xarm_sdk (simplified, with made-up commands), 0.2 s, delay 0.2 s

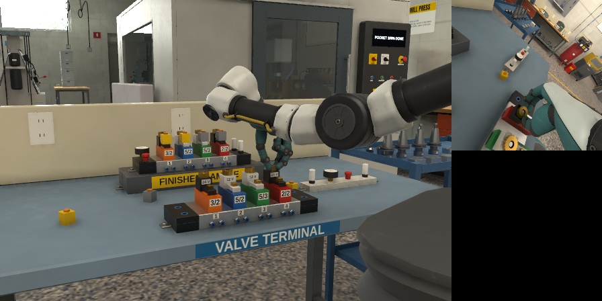R 600 -277 112, -1 0 -100, -30 -95 0, 12, tips 8 34 122, 24 63 125, 6 60 123, -10 43 56, -22 41 51. Base. Camera -49 490 323, 72 -67 -17, -68 -73 0
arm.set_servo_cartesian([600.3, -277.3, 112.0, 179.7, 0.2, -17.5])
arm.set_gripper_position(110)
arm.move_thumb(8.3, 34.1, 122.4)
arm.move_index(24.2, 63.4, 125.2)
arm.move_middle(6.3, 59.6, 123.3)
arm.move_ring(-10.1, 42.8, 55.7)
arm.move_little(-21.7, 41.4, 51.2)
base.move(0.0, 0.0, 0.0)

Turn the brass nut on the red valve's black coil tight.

arm.set_servo_cartesian([603.6, -277.7, 113.0, 180.0, -0.3, -30.5])
arm.set_gripper_position(0)
arm.move_thumb(24.0, 48.6, 118.1)
arm.move_index(21.2, 52.4, 121.2)
arm.move_middle(6.3, 56.6, 122.3)
arm.move_ring(-10.5, 42.4, 55.8)
arm.move_little(-21.3, 41.4, 51.3)
base.move(0.2, 0.1, 0.0)
